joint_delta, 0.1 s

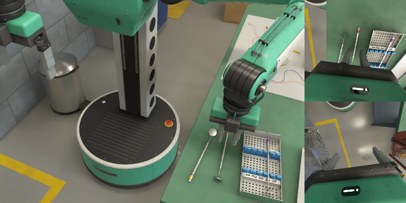R joints 98 -5 -65 64 86 -115 70, 598 115 285, 0 0 -100, 0 100 0, 110. L joints 18 100 -29 114 94 -77 25, 416 546 45, -1 1 -100, -8 100 1, 28. Torso joints 565. Camera 952 558 674, -65 -28 -70, -40 92 0

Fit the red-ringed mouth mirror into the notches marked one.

R500500500501500500500500 L487441534473462458500500
